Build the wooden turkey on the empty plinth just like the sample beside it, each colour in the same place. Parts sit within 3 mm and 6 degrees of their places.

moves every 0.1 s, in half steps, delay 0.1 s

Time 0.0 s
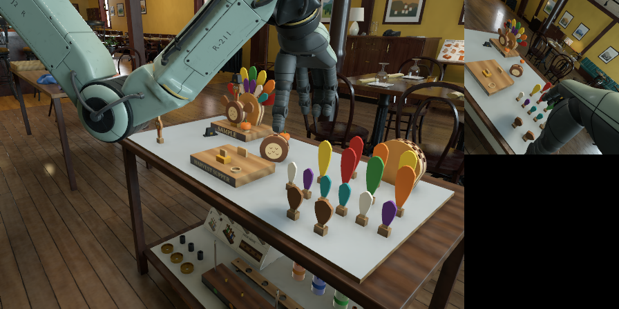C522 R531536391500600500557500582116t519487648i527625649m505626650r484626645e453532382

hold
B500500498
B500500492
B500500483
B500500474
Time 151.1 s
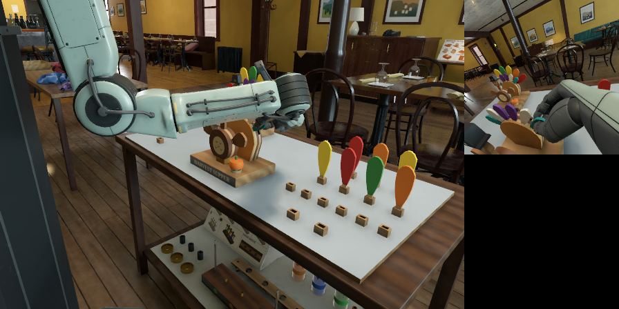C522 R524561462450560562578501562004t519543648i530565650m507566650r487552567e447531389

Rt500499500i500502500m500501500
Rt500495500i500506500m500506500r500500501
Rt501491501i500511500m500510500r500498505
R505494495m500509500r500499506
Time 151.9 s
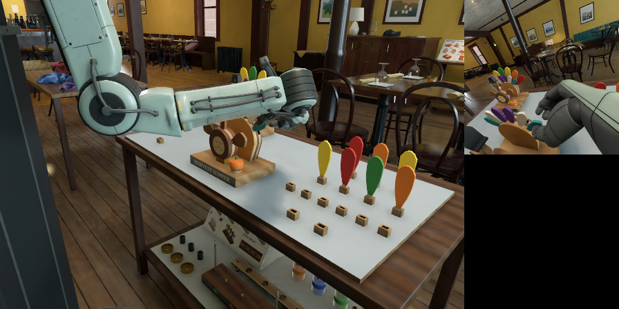C522 R527558459450561561578501562024t520535648i530577650m508577650r487550576e449531389

R551490472481498484500
R559496474478498481500
R561500475474498478500
R561502477474498478500
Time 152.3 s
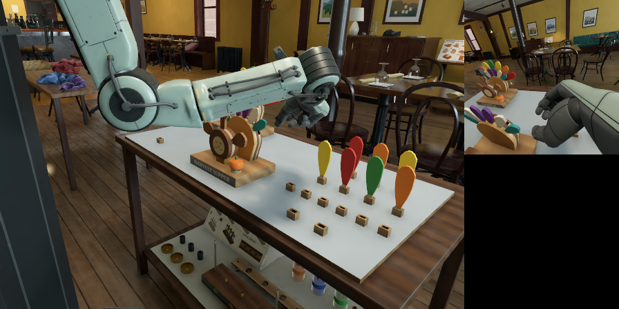C522 R540557452459576550577500563024t520535648i530577650m508578650r487548579e457529390

R559502476474498478500
R557502476474500478500
R556502478474500478500
R558502478474498478500
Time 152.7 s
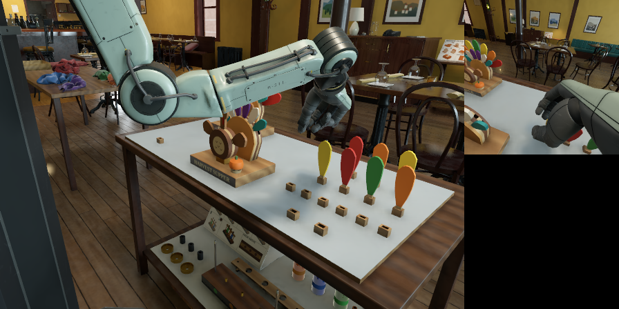C522 R554558446472590534577500564024t520535648i530577650m508578650r487548579e465527391

R561502477475498476500
R559504476475498476500
R556506478474498478500
R552508479476500478500
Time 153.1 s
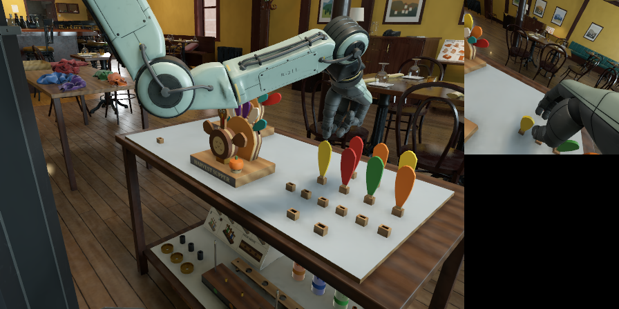C522 R568559440488598515576500565024t520535648i530577650m508578650r487548579e472524393

R547516482480500481500
R531530488485500486500
R515542495492500492500
R505550497
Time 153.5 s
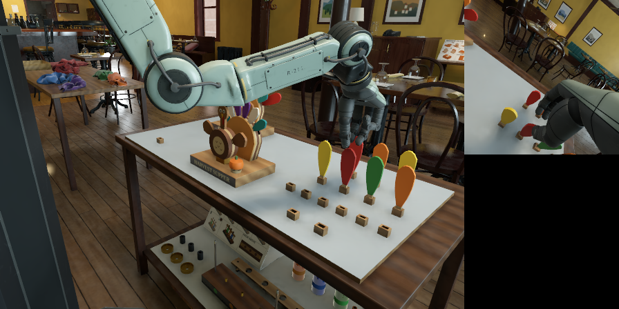C522 R577564436499600501575500566024t520535648i530577650m508578650r487548579e475522395

R500548498i501500500
R498536500
R498522502
hold
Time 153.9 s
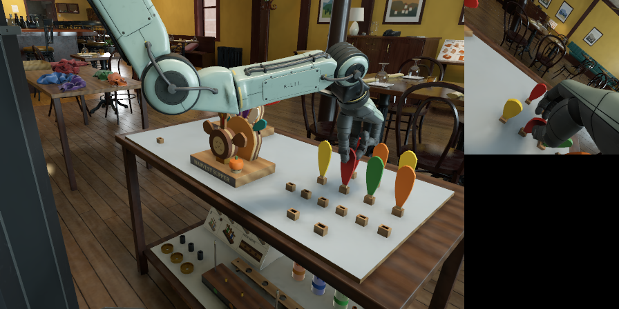C522 R577573436500600500575500566024t520535648i531577650m508578650r487548579e474523395

R500502500
hold
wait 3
Rt500502500i500496500m500497500
Rt500504500i500495500m500495500
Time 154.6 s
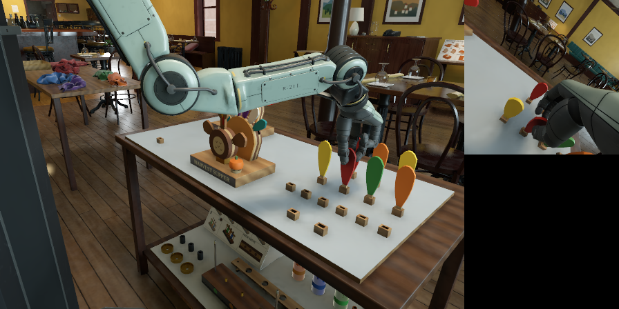C522 R577574436500600500575500566024t520535648i531577650m508577650r487548579e473523395

Ri500495500m500495500
Rt500503500i500495500m500495500
Rt500503500i500495500m500495500
Rt500503500i500494500m500495500
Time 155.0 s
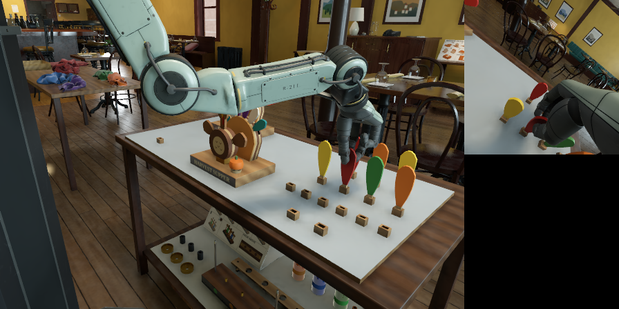C522 R577574436500600500575500566013t520539648i531570650m508571650r487548579e473523395

Rt499503500i500494500m500495500
Rt499504500i499494500m500495500
Rm500495500
Rt501503499i499498499m500498499
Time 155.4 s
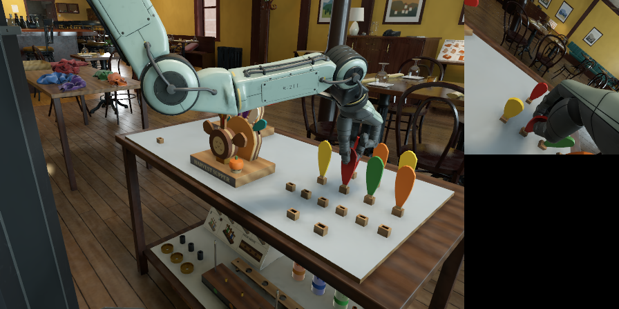C522 R577574436500600500575500566004t519542649i531564651m509565650r487548579e473523395

Rt501510496i499495497m499496497r500501498
Rt502517494i498492496m499494496r500500496
R500494500t502518494m499493496
R500484500i498491497m499492496r500500497
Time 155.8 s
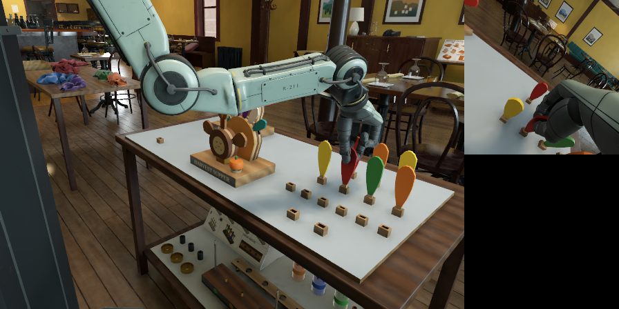C522 R577574436500600500575500566001t519544648i530563650m508564649r487549576e473523395

R500464500r500500497
R500440500r500500497
R497418503498500500500r500501497
R490408508496500499500r500501497
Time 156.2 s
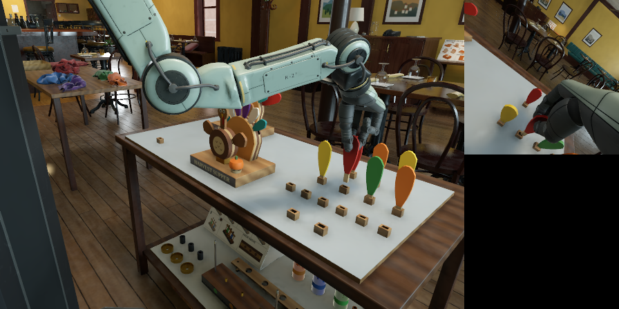C522 R577564436501600500576499566001t519544648i531563650m508564649r487549573e474523395

R480406518495500497500
R469406530493500494500r500501497
R456414543490500492500
R443432553484500488500
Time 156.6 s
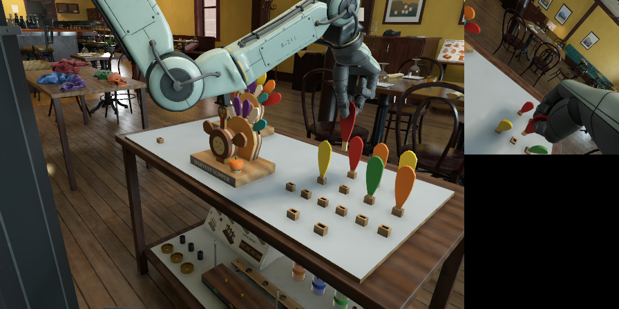C522 R572543440505600496576499565001t519544648i531563650m508564649r487550569e475522398

R432458565481500485500r500502499
R422484573481500485500
R418500576479500485500
R420506574479500483500
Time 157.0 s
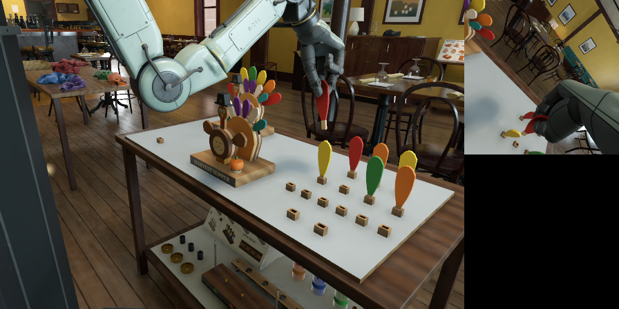C522 R557535454516597482576499565001t519544648i531563650m508564649r487552568e467525405

R420508574479500483500
R420510574479500483500
R420510574479498483500
R422508573479498483500
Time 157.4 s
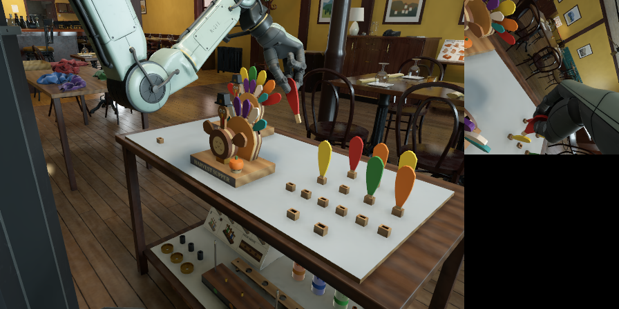C522 R539537470529589466576500565001t519544648i531563650m508564649r487552568e455527411

R422508573479500483500
R420510576479500483500
R418510576479500483500
R418510576479500483500
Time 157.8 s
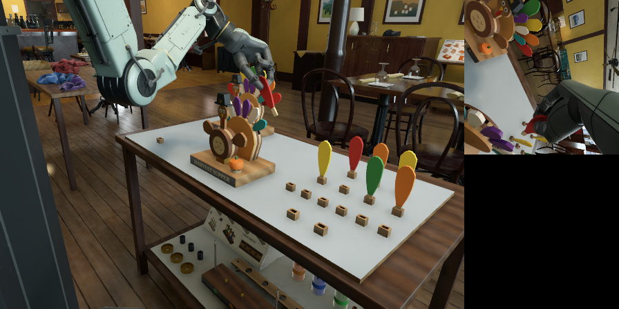C522 R522538487541578452576500565001t519544648i531563650m508564649r487552568e447526418

R418510576479500483500
R420514574479500483500
R423522571481500484500
R433530561483500486500
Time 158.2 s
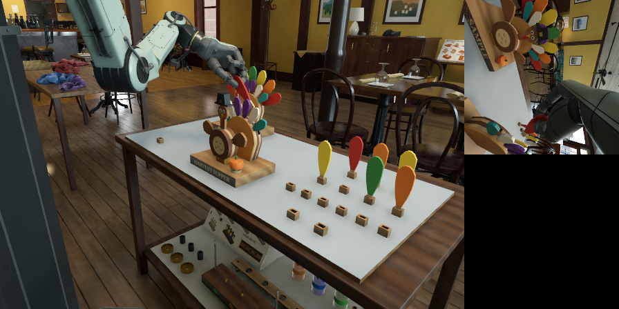C522 R504540503551562441576500565001t519544648i531563650m508564649r487552568e440522431

R444536551484500488500
R452542543488500489500
R457546536492500492500
R461546526493500494500
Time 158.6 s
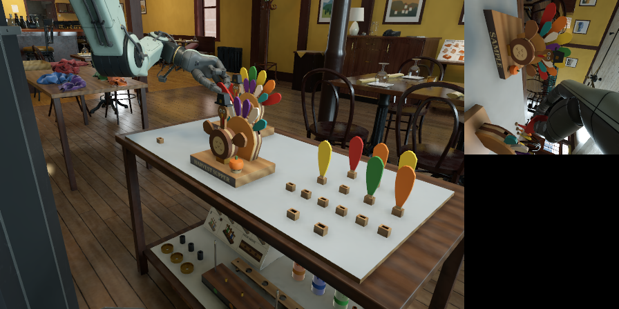C522 R492548514557549434576499565001t519544648i531563650m508564649r487552568e435515443

R472544508495500497500
R482540490496500499500
R494528482
R502514484
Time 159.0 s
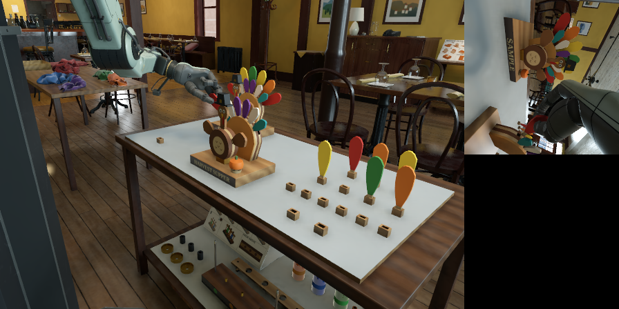C522 R486557515558544432576500564001t519544648i531563650m508564649r487552568e431511449

hold
hold
R500500500
hold
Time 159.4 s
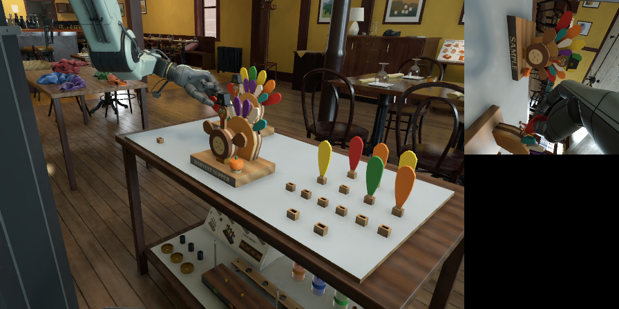C522 R487558513558545432576500564001t519544648i531563650m508564649r487552568e432513447

Rt501517494i498491496m500493497
hold
R502500498502500498500
R505502497505500497500
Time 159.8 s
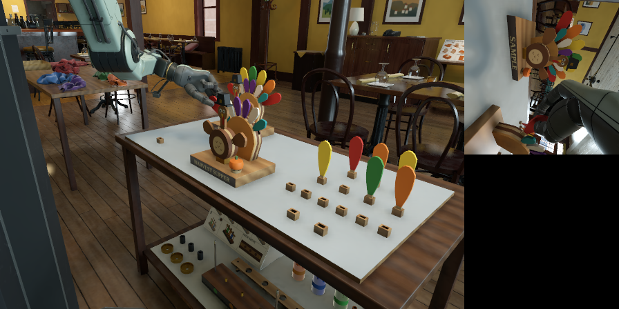C522 R487558513558545432576500564001t519544648i531563650m509565650r487552568e432513447

R507502495505500497500
R507502495
R506502493
R506504493
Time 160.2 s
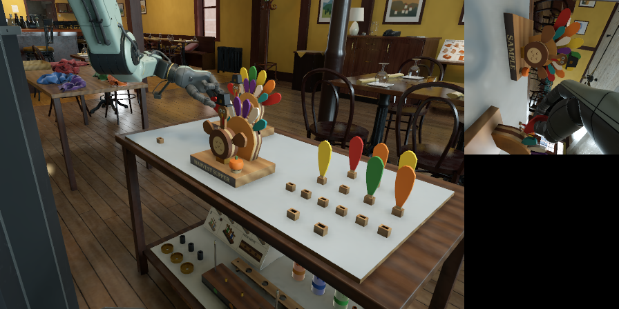C522 R488559512558546433576497564001t519544648i531563650m509565650r487552568e432514445

R506504493
R506506491
R508508490
R500498500500500500500
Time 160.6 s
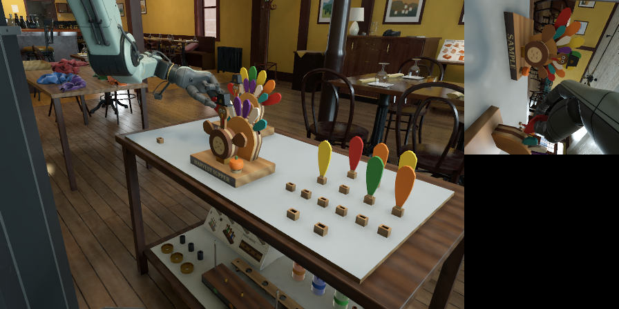C522 R489559512559546434576496565000t519544648i531563650m509565650r487552568e432515444

R500498500
hold
R500500498
hold
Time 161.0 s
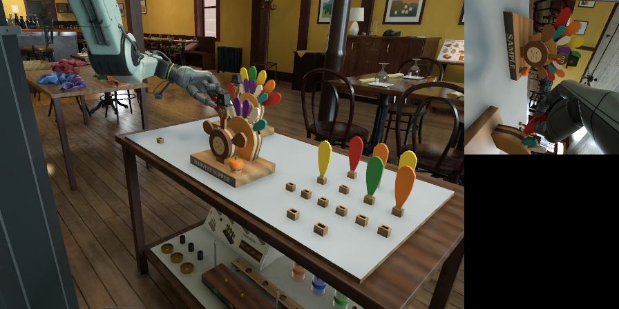C522 R489559512559546433576496565001t519544648i531563650m509565650r487552568e432514444

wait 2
R503500497
R505502495t502516495i498492497m499492496
R506504493
R508506490
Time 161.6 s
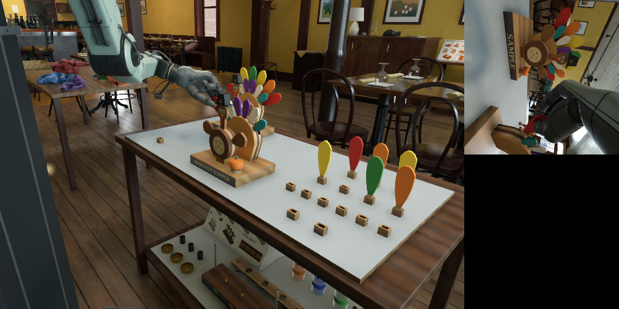C522 R489559512559546434576496565001t519544648i531563650m509565650r487552568e432515444

R511508486
R511508486
R508506490
R506506491
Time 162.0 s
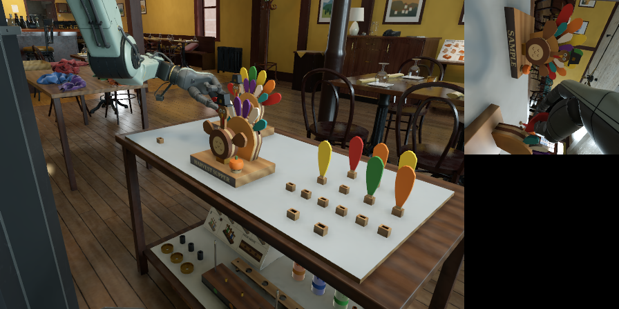C522 R490560510559546433576496565001t518544648i531563650m509565650r487552568e433516442

R506506493t503517494
R508504492
R508504492
R506504493
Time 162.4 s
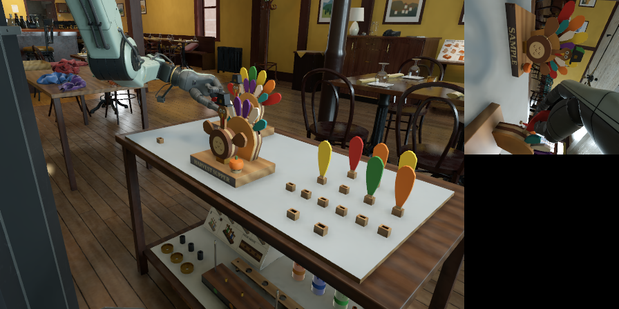C522 R492561508559546433576496565001t518544648i531563650m509565650r487552568e433517441

R503504495
hold
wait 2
R503502497t504517495m499491496
R504504493
